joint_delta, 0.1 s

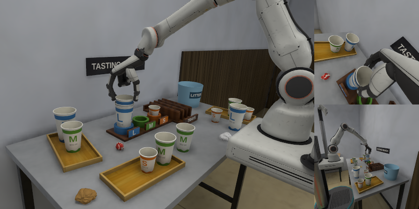R joints -14 24 100 9 29 -32, 681 198 984, -8 -3 -100, 90 43 -8, 81, tips 21 11 177, 34 114 178, 9 113 178, -14 58 90, -31 56 81. Torso joints 558. Base. Camera -41 828 1271, 61 -73 -31, -75 -65 7

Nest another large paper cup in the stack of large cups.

R493474506473521524515t500492500i500511500m500511500r500500502l501500501 B500500500
